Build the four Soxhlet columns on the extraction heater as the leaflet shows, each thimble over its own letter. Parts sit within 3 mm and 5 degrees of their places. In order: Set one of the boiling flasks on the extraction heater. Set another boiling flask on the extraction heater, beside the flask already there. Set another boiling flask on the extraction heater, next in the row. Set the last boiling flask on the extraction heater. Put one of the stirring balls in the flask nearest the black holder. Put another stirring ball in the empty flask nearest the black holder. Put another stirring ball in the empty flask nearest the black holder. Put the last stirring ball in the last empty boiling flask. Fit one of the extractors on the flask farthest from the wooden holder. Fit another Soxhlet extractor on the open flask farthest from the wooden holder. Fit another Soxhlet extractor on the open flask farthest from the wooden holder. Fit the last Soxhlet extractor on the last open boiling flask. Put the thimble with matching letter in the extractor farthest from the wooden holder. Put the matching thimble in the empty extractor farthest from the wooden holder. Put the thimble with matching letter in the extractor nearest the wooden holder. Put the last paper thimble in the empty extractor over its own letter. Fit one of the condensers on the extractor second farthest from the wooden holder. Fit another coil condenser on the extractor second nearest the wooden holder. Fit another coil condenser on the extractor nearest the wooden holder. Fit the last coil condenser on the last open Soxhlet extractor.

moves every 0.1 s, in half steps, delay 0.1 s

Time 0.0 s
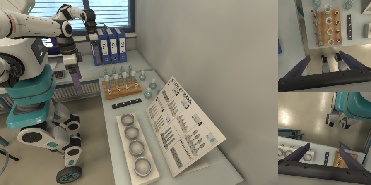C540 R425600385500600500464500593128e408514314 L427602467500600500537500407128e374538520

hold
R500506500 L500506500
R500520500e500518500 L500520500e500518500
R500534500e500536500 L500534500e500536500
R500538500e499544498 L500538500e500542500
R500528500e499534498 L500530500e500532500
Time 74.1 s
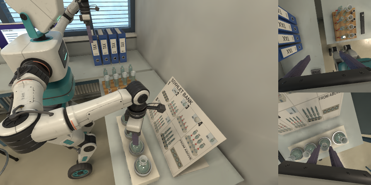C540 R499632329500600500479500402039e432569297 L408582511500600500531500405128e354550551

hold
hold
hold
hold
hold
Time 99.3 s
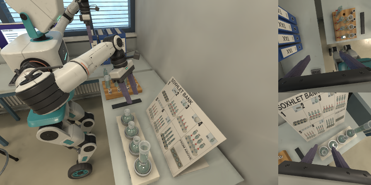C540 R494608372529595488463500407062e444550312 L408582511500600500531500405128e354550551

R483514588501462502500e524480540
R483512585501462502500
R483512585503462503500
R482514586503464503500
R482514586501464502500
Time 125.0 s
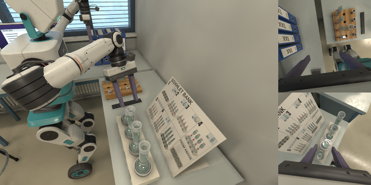C540 R490602359523593472423500436062e439546310 L408582511500600500531500405128e354550551

R476510589498448501500
R474514587501448502500e514484525
R472516587503446500500e514486525
R473516589503446500500e516488528
R474518587501446502500
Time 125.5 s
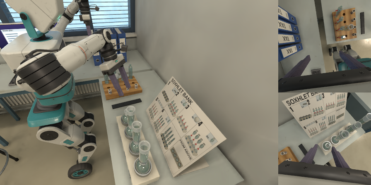C540 R483605383534593486463500407062e444541318 L408582511500600500531500405128e354550551

R474518587501446502500
R473520589501446502500
R473520589501448502500
R473518589503448500500e519496541
R474518587503446500500e519498541
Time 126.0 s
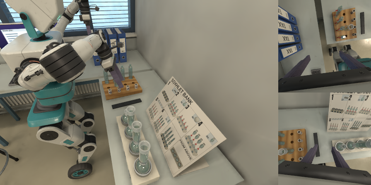C540 R476611407535593503512499401062e451540329 L408582511500600500531500405128e354550551

R473520586500446500500e523504546
R474520587501446502500e523508546
R473518589503446500500
R472518587503448500500
R472518587503448500500
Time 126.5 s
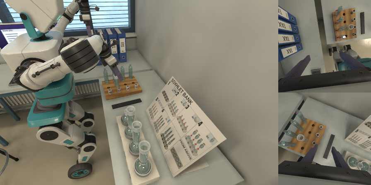C540 R469616431529593521559499419062e457541342 L408582511500600500531500405128e354550551

R474518587503446500500
R473518586500446500500
R472518587500448500500e515518561
R473520586503452500500e512522563
R475522579503456500500e509526560
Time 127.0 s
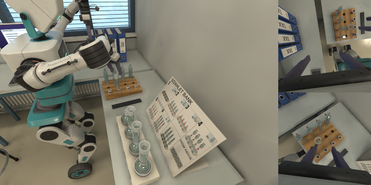C540 R461621455515594532590500457062e462546358 L408582511500600500531500405128e354550551

R481526558502472499500
R489526533502488499500
R496516514
hold
hold
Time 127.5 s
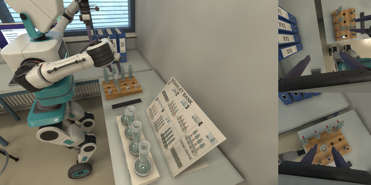C540 R458626466510593534597500474062e464551370 L408582511500600500531500405128e354550551

R499500498
hold
hold
hold
R500514500
R500528500
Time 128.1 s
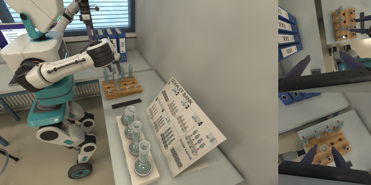C540 R458626466510593535597500474062e464551369 L408582511500600500531500405128e354550551

R499540498
R500544500
R500538500
R502526499
hold
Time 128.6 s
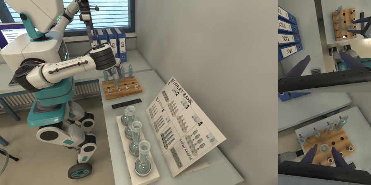C540 R458636466510593535597500474062e465556371 L408582511500600500531500405128e354550551

R500502500
hold
R500500500500500500460
R500500500500500500460
R500500500500500500460
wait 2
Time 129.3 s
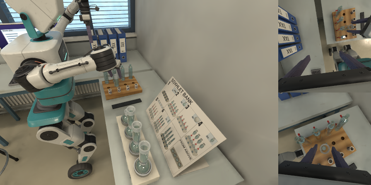C540 R458638465510593535597500474052e465556371 L408582511500600500531500405128e354550551

R500500500500500500460
hold
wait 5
R500484500
R500466500
R502448496500504500500
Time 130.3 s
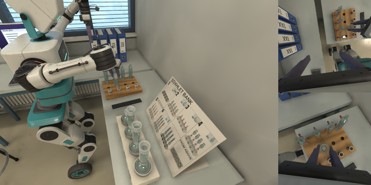C540 R458635465510593535597500474039e465556371 L408582511500600500531500405128e354550551

R504440489498510501500
R509434471500528500500
R515438453500546500500e481444466
R520446441500554500500
R522456434498554501500
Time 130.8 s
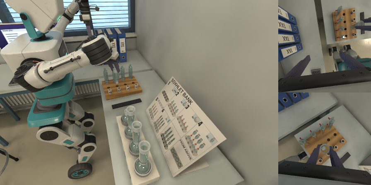C540 R460619458518593532587500450039e462546365 L408582511500600500531500405128e354550551

R523466428498554501500
R525472424500554500500
R525476424500556500500
R526480423497556500500
R525484421497554500500
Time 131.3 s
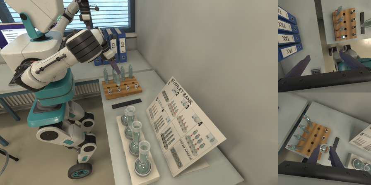C540 R466611438531593519550501414039e457537353 L408582511500600500531500405128e354550551

R525484421500554500500e479480463
R525484421500556500500
R523484422498556501500
R525484421497554500500
R525484421497554500500
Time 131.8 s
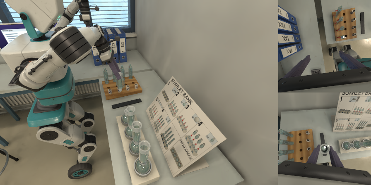C540 R473606416536593501501501400039e452533342 L408582511500600500531500405128e354550551

R525486421500556500500
R523486422500556500500e483494467
R522486421497554500500
R522484421497554500500
R525486421500554500500
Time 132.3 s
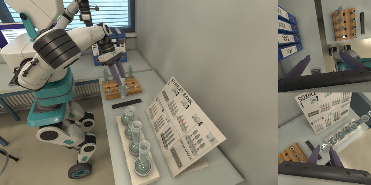C540 R479602394531593482451500413039e448532333 L408582511500600500531500405128e354550551

R525486421500554500500
R523488422499550498500
R521490429499544498500
R516502447497528500500e490506482
R508514469497512500500e495504488
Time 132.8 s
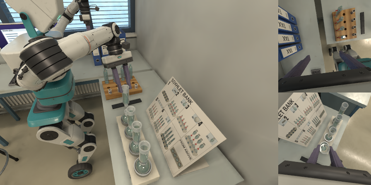C540 R485600374520594471417500444039e445535324 L408582511500600500531500405128e354550551

R504512489e499504493
R500504497500500500500
R500500500
hold
hold
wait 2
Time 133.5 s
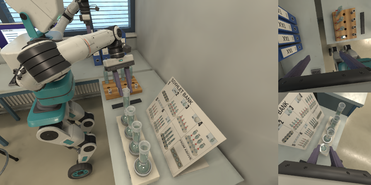C540 R486602371519593470416500446039e444536322 L408582511500600500531500405128e354550551

R500510500
R500522500
R500534500
R500538500
R500532500
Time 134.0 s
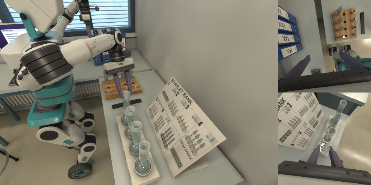C540 R486607371519593470416500446039e445538322 L408582511500600500531500405128e354550551

R500524500
hold
R500504500
hold
hold
R500502500500500500523
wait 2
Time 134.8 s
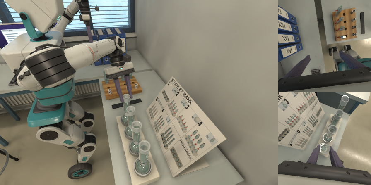C540 R486611371520593469416500446039e446539322 L408582511500600500531500405128e354550551

hold
hold
hold
hold
hold
R498482501
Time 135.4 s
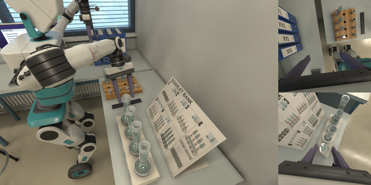C540 R486612371519593470416500446062e446540322 L408582511500600500531500405128e354550551

R496466508
R490460532501498502500
R484466555501496502500e505468543
R479488578501494502500e514468559
R473512591504492502486e523480570
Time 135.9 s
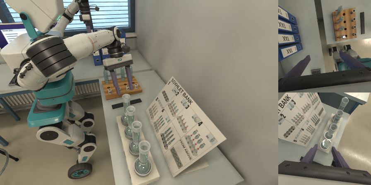C540 R483604380520594471417500444062e446535327 L408582511500600500531500405128e354550551

R471532596505490503500e527492572
R473544591505490503500e527500575
R474552590505490503500
R474556587505490503500
R476556586504490502500
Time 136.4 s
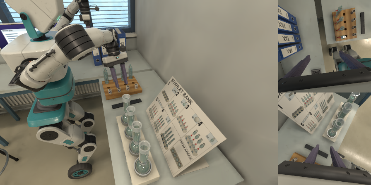C540 R476614405519595475422500437048e453533347 L408582511500600500531500405128e354550551

R476556586504490502500
R473558586505490503500
R473558586505490503500
R476556586505490503500
R475556584505490503500
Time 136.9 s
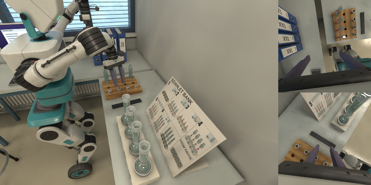C540 R469630429519596480428500430048e459539369 L408582511500600500531500405128e354550551

R477556578505492503500
R482552568504492502500
R488544547
R492534525
R498518510
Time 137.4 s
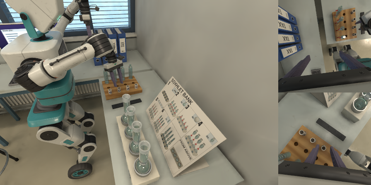C540 R465643446518597483432500426048e459549388 L408582511500600500531500405128e354550551

hold
R500500500501500502500
hold
hold
hold
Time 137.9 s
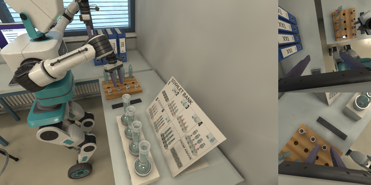C540 R464645447518597484433500426048e459551389 L408582511500600500531500405128e354550551

hold
R502512499
R500524497
R499532498
R500534500e499510511
R501530502e499510511
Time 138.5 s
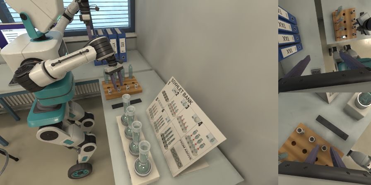C540 R464650446518597484433500426048e460553389 L408582511500600500531500405128e354550551

R500522500
hold
R500502500
hold
R500500500500500500460
R500500500500500500460
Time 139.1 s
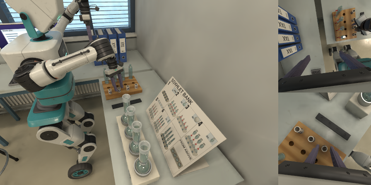C540 R464654447518597484433500426048e460555391 L408582511500600500531500405128e354550551

R500500500500500500460
R500500500500500500465
hold
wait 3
R500482500
R502464499
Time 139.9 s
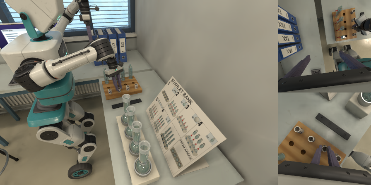C540 R464654447518597484433500426024e460555391 L408582511500600500531500405128e354550551

R506446492
R511436482
R525430458500502500500
R538430436499504498500
R547436423497506500500
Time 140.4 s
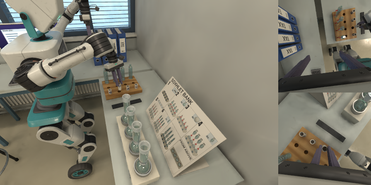C540 R467639442518597484432501426024e460546383 L408582511500600500531500405128e354550551

R549440419498506501500
R548444417498506501500
R547444416
R545446414497506500500
R545444414499506498500
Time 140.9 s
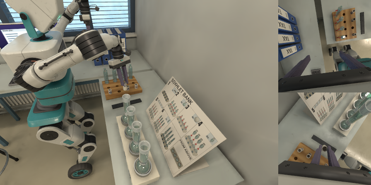C540 R480623420517597483429500430024e459539359 L408582511500600500531500405128e354550551

R542444414499506498500
R541446413497506500500e476488431
R538446412497506500500e473490437
R537446411499506498500e474496438
R536448409499506498500e472500440
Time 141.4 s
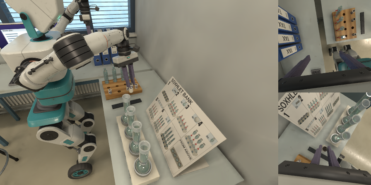C540 R491608396516597482425500434024e453536339 L408582511500600500531500405128e354550551

R532450408497506500500
R529452404497506500500
R528454403499506498500
R525460400499506498500
R523466397497506500500
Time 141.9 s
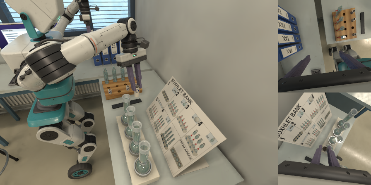C540 R499594370516597481422500438024e446538323 L408582511500600500531500405128e354550551

R518474395e472514455
R517480394499506498500e471516456
R515484391499506498500e472522458
R512490390497506500500e476526463
R509494390497506500500e476526465
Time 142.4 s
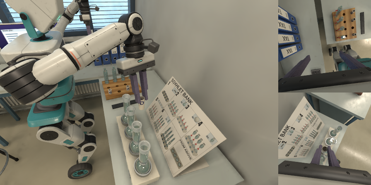C540 R504587341515597480419500442024e438543310 L408582511500600500531500405128e354550551

R509498390499506498500e474526467
R507504394499504498500
R506510405497504500500
R504518434
R503522463
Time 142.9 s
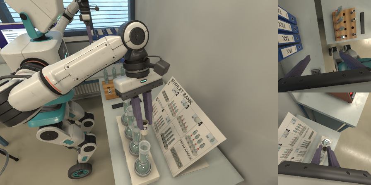C540 R506588310514597479416500446024e431552301 L408582511500600500531500405128e354550551

R501516486
hold
hold
hold
hold
hold
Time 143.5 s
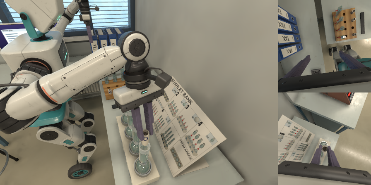C540 R506591308514596478416500446024e430554300 L408582511500600500531500405128e354550551

hold
R500516500
R502532499
R500550497
R500556497
R500548500
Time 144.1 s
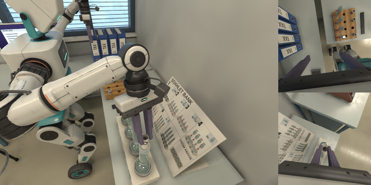C540 R506599307514596478416499446024e430557298 L408582511500600500531500405128e354550551

R500534503503500500524
R498516501
R500504500500500500500
hold
R500500500
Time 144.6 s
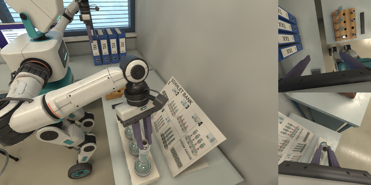C540 R506605307514597478416500446034e429560297 L408582511500600500531500405128e354550551

hold
hold
hold
R499486511
R498476528
R496476561500496500500e514470517
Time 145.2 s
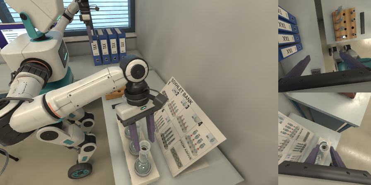C540 R506604308514597478416500446048e429560297 L408582511500600500531500405128e354550551

R496484588500494500500e518466521
R493488603500490500500e522468526
R493496609501486502500e525470529
R494500610501482502500e526468533
R492502611501482502500
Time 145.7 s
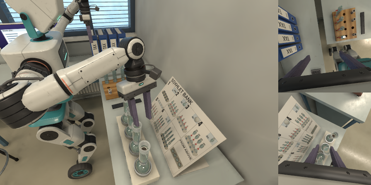C540 R505600331515597479420500440048e434551303 L408582511500600500531500405128e354550551

R491506610503482500500
R493508609503482500500
R494514610503484500500
R494520610503484500500e535474557
R493526609501482502500e532476559
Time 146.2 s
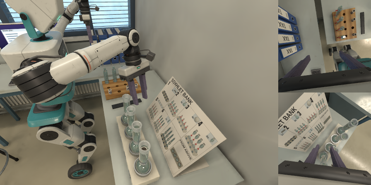C540 R503602361518597482431500428048e444544316 L408582511500600500531500405128e354550551

R493530606500482500500
R494536605502482499500
R493538603503482500500
R492540601503484500500
R493542603503484500500
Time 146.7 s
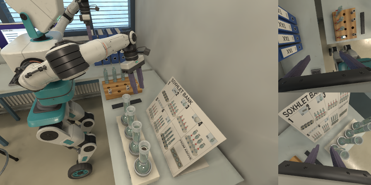C540 R501610390521597485444499417048e453540334 L408582511500600500531500405128e354550551

R495542602503482500500e526504580
R495544602500482500500
R493544600500482500500
R493544600503482500500
R493544600503482500500
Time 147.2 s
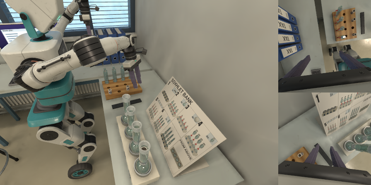C540 R500622418522597488458499409048e461543356 L408582511500600500531500405128e354550551

R495544602502482499500
R495544602502482499500
R493546600502484499500
R494548592502486499500
R495548580502488499500
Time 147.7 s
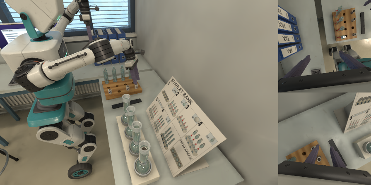C540 R498635446523597493473499404048e463552380 L408582511500600500531500405128e354550551

R498542557502492499500
R500534531
R502518512
R501506502
hold
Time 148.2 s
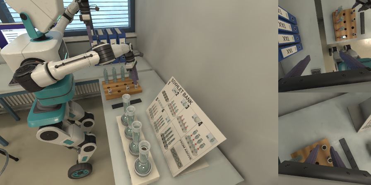C540 R497645459523597494479499402048e460561393 L408582511500600500531500405128e354550551

hold
hold
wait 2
R500512500
R502524499
R502534499
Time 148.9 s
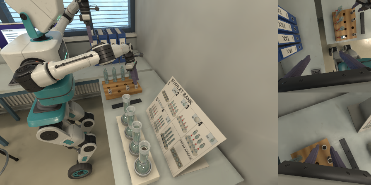C540 R497645459524597495479500402048e461561393 L408582511500600500531500405128e354550551

R500534500
R498530501
R501520502
R500510500
hold
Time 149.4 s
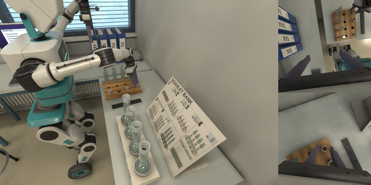C540 R498653459524597494479500402048e461566394 L408582511500600500531500405128e354550551

R502500499
R502500499500500500460
R500500500500500500460
R500500500500500500460
R500500500500500500460
